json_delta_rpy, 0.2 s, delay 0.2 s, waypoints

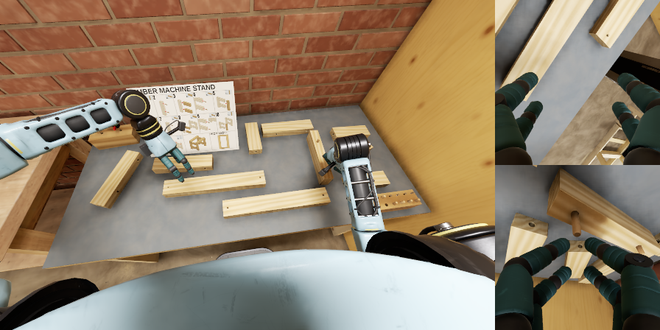R 419 -395 888, 30 -36 -88, 86 50 9, 15, tips 18 -15 131, 19 15 131, -19 15 131, -19 -15 131. L 423 173 966, -32 -23 -92, -73 -56 40, 84, tips 19 50 131, 19 -50 131, -19 -49 131, -19 50 131. Base. Camera 120 -9 1450, 51 -7 -86, -13 -99 0

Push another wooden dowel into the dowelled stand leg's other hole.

{"right": {"position": {"x": 0.3, "y": 0.0, "z": 0.3}, "rotation": {"roll": -0.5, "pitch": 0.1, "yaw": 0.0}, "grip": 0.03, "thumb": {"thumb_x": 0.0, "thumb_y": 5.0, "thumb_z": 0.0}, "index": {"index_x": 0.0, "index_y": -6.0, "index_z": 0.0}, "middle": {"middle_x": 0.0, "middle_y": -5.0, "middle_z": 0.0}, "ring": {"ring_x": 0.0, "ring_y": 5.0, "ring_z": 0.0}}, "left": {"position": {"x": -0.2, "y": 0.4, "z": 0.2}, "rotation": {"roll": 0.1, "pitch": 0.1, "yaw": 0.0}, "thumb": {"thumb_x": 0.0, "thumb_y": 0.2, "thumb_z": 0.0}, "index": {"index_x": 0.0, "index_y": -0.1, "index_z": -0.1}, "middle": {"middle_x": 0.0, "middle_y": -0.1, "middle_z": -0.1}, "ring": {"ring_x": 0.0, "ring_y": -0.2, "ring_z": -0.1}}}
